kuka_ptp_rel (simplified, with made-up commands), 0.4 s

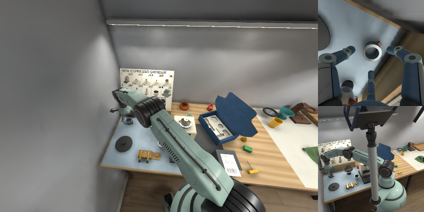R joints -23 66 44 -3 64 54, 625 274 867, 1 0 -100, 87 -50 1, 85, tips 0 -50 147, 43 25 146, -44 25 147. Torso joints 304. Base. Camera 47 186 1557, 66 -20 -72, -29 -96 0

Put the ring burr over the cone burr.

PTP_REL {A1 0.19, A2 1.67, A3 -1.73, A4 0.02, A5 0.05, A6 -0.21}
GRIP(73.5)
SET_thumb({thumb_x 0.0, thumb_y 5.7, thumb_z 0.0})
SET_index({index_x -4.3, index_y -3.2, index_z 0.0})
SET_middle({middle_x 3.7, middle_y -3.2, middle_z 0.4})
